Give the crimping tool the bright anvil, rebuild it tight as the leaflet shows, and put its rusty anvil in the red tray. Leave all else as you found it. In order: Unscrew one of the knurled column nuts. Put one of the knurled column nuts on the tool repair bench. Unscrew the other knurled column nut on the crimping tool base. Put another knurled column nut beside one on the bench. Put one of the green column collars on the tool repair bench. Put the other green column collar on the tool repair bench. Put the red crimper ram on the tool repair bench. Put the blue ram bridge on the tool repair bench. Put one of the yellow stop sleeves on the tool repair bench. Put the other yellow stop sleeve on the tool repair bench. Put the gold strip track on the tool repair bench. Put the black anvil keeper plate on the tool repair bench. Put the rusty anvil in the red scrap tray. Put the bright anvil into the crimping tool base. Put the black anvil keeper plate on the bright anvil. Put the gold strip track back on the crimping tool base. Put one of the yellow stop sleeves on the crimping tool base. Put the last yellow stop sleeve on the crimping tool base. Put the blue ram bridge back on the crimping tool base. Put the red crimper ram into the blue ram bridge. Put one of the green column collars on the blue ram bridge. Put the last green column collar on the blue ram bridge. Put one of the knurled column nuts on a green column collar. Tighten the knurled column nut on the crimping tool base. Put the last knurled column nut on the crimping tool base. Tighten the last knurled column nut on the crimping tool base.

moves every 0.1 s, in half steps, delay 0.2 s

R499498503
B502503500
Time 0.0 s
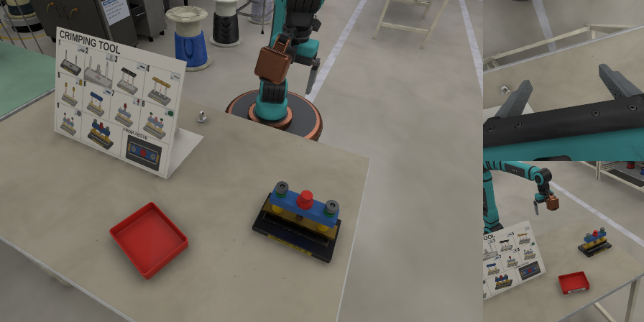C546 R532603420500600500588500452110

B508509500
B516519500
B525530500
B532539500
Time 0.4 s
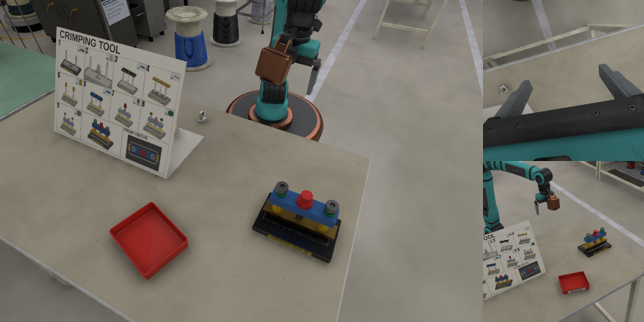C546 R533603418500600500588500453110

B538546501
B542550501
B544554500
B545555500
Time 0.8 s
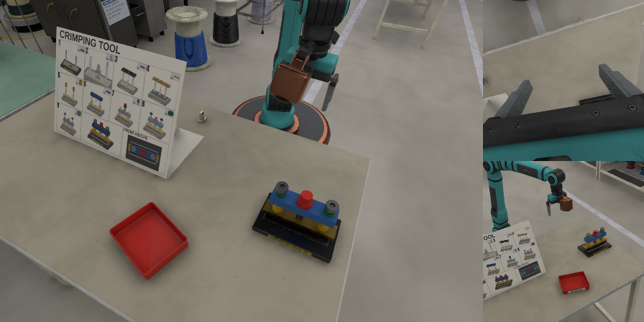C546 R541603399500600500588500453110

B545554500
B542551501
B538546501
B532539501
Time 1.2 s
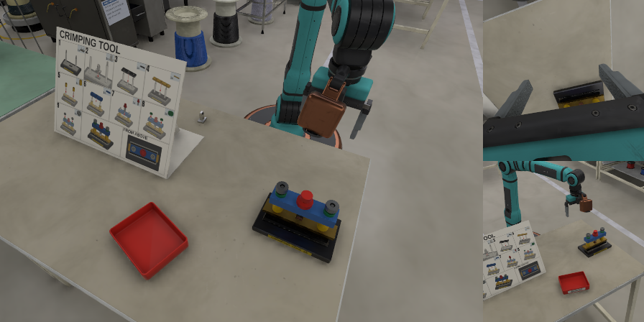C546 R552603373500600500588500453110

B525530500
B517520500
B509510500
hold
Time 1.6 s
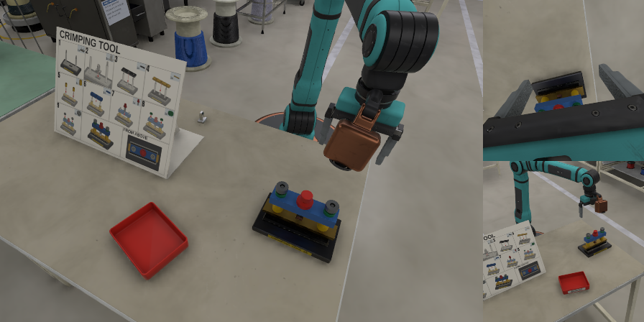C546 R559603355500600500588500453110

hold
hold
hold
hold
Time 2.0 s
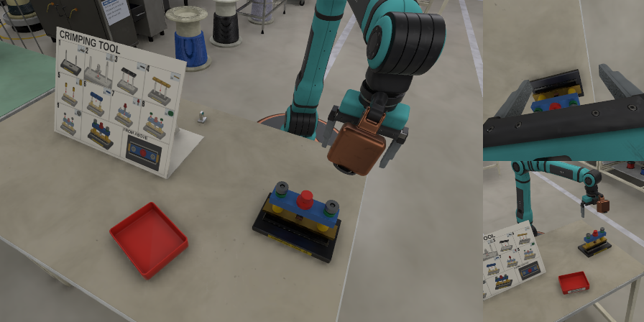C546 R560603354500600500588500453110

hold
R494496494500520500500
R488496482500542500500
R479496466500572500500
R474496457500590500460
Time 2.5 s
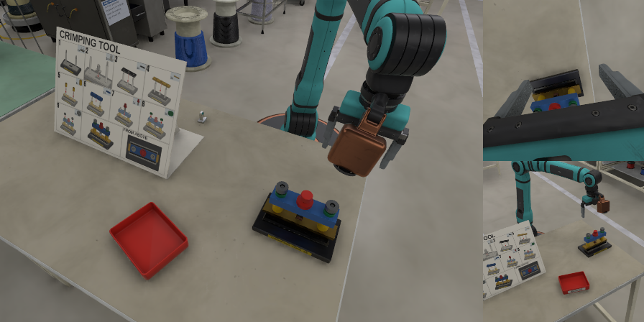C546 R560603353500600500587500451110

R472494453500602500460
R472494450500606500460
R471496450500608500460
R470498449500608500472
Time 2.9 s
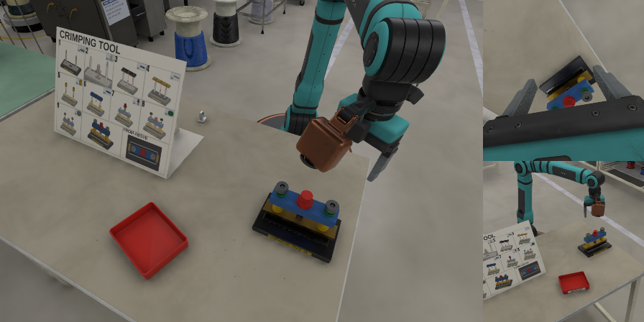C546 R556603346500600500555500416082

R468500450499608502500
R469502451500608502500
R471506452500606502500
R473512455500602500500
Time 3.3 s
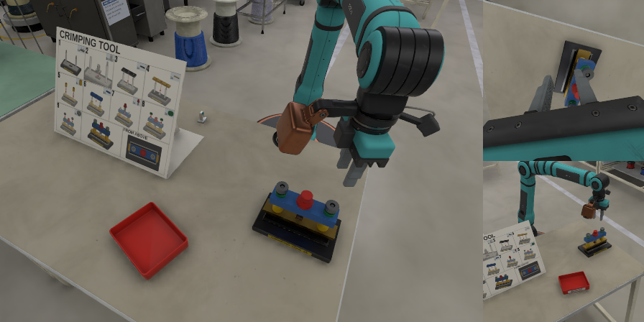C546 R551603337501600500494500400036

R480516465500586500500
R485518479500566500500
R493510491500538500500
R496504498500518500500
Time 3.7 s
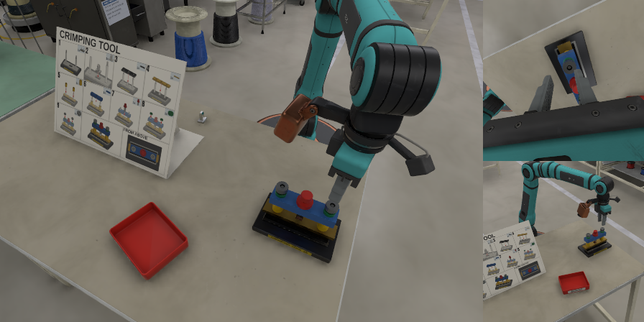C546 R546605329500600500438500421036

hold
hold
hold
hold
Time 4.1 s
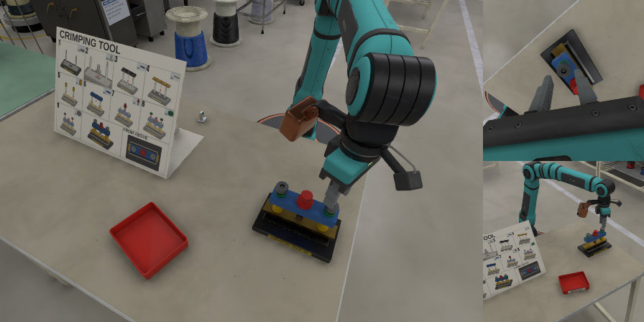C546 R545606328500600500425500433036

hold
R500496506
hold
hold
R499496504
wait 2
E503509
E510532
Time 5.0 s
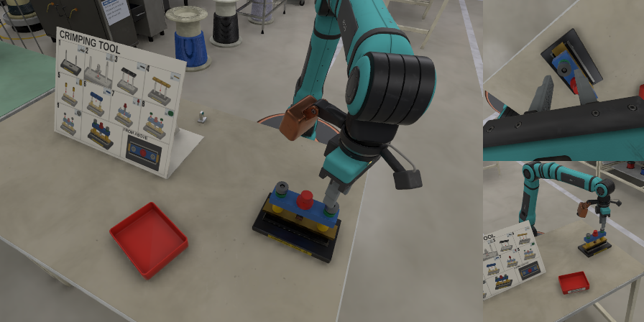C546 R545606328500600501426500433036

E519562
E525585
E526588
E520568
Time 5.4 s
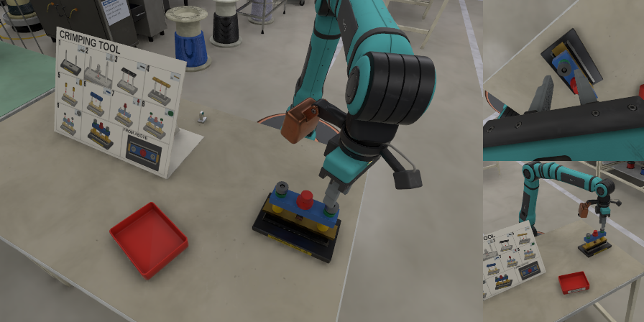C546 R545606328500600501426500433036

hold
hold
hold
hold
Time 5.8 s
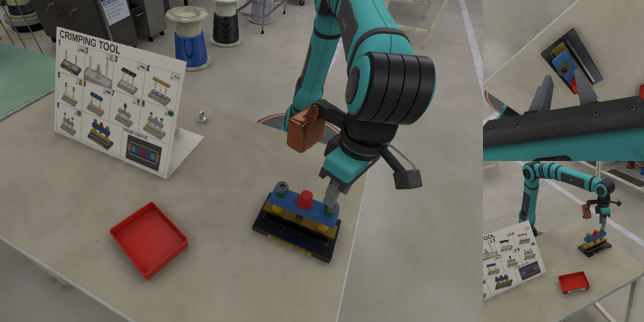C546 R545606328500600501426500433036

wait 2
R500518500499500499500
R500538497
R500550497
R500544500
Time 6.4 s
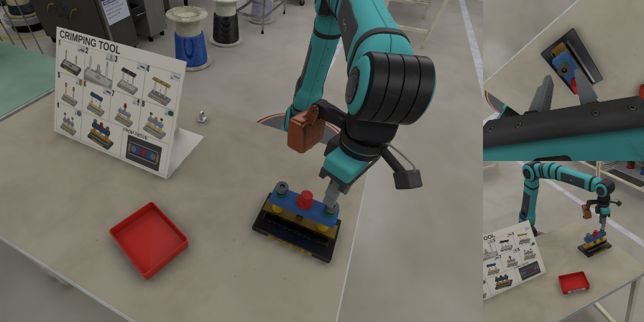C546 R545607328500600500426500433036

R500526503
hold
hold
hold
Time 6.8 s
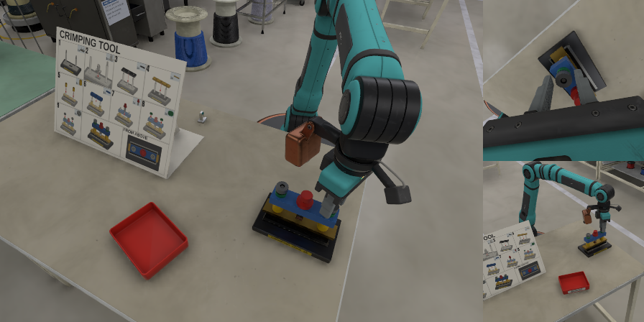C546 R546615327501600500426500433036

R499496501500500500464
hold
hold
hold
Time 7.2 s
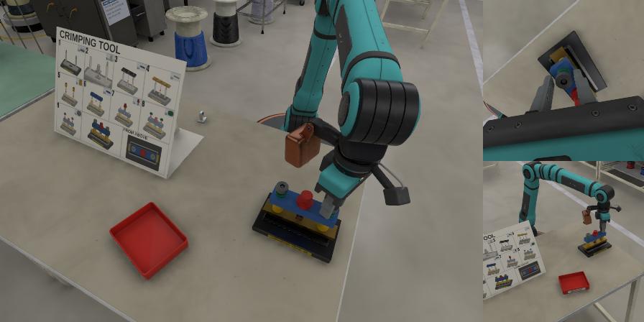C546 R546615327500600500426500433024

R500496503500492500500
R500496503499456499500
R500496503499412499500
R500496503497378500500
R500496503498366501500
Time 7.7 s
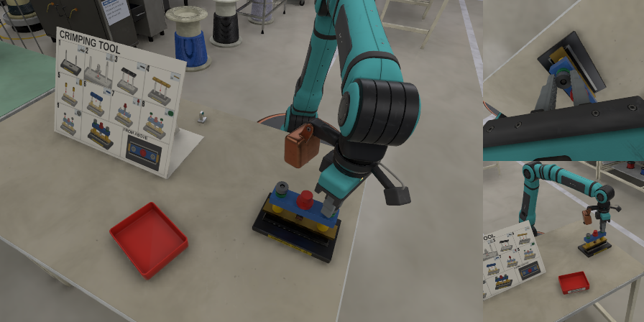C546 R546615327500600500429500429023

R499496503498366501500
R500496502498366500500
R500496502498366500500
R500496502498366500500
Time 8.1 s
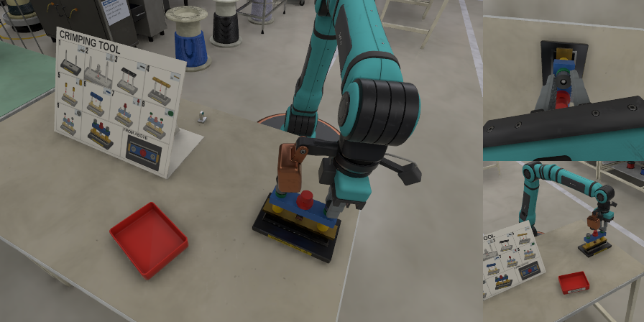C546 R546615327500600500495500400023

R499496502498366499500
R499496502498366499500
R500496503497366500500
R500496503497366500500
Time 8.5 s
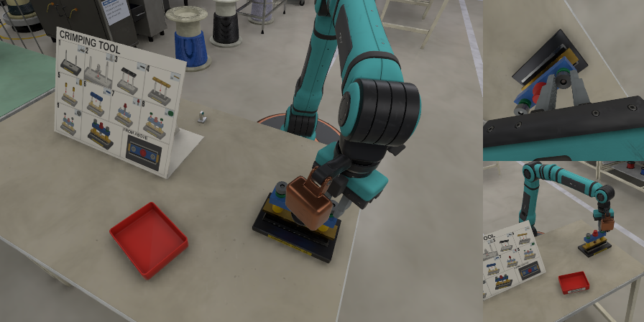C546 R546615328500600500568500427023

R501496502497366499500
R500496502498366499500
R500496502498366498500
R500496502498366498500
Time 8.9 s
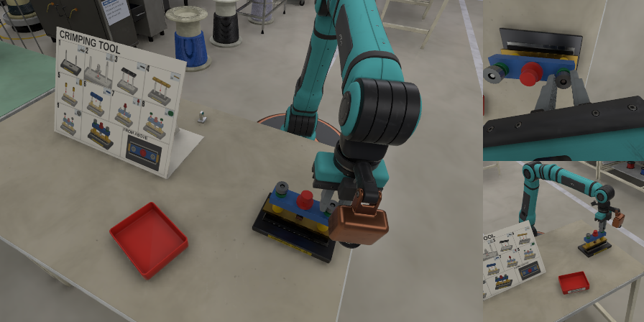C546 R545615328500600500600500497023

R501496503498366499500
R501496503498366499500
R500496503500366500500
R501496502500366500500
